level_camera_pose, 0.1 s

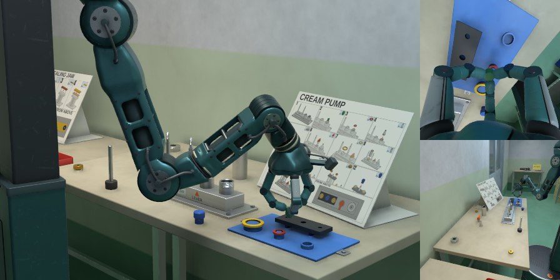R 177 480 1413, 1 100 0, -80 1 -60, 15, tips 0 -18 136, 13 7 136, -13 7 136. Base. Camera 1397, 0 22 98, 100 0 0
R544620603501600500420501440015t500500500i500500500m500500500 B500500500

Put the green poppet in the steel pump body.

R538617614500600500428500431000t500502499i495497497m505497497
